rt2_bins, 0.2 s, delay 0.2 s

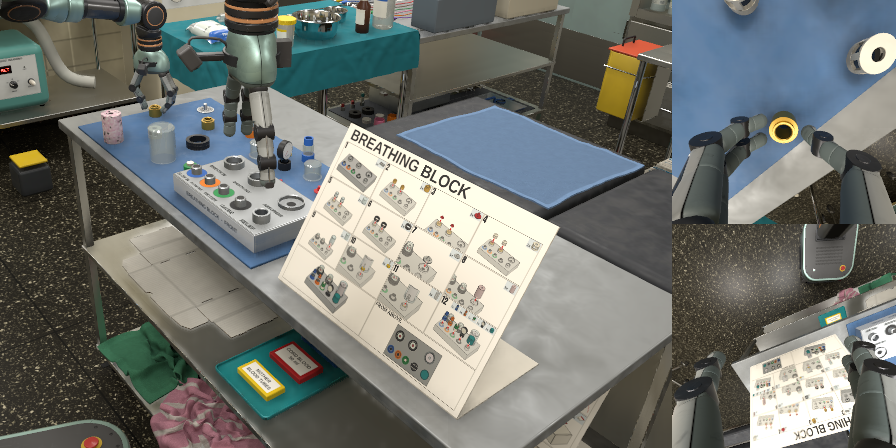R 410 -384 364, 0 0 -100, 0 100 0, 126, tips 0 -75 146, 12 74 147, -12 74 147. L 402 620 36, 0 0 -100, -89 46 0, 37, tips 0 28 146, 12 -26 147, -12 -26 147. Base. Camera 216 -1167 736, 32 80 -51, 94 -34 6

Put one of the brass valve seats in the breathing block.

0 128 128 128 128 128 128 0 128 128 128 128 128 128 128 128 128 128 128 128 128 128 128 214 128 125 128 128 131 128 128 131 128 128 128 128
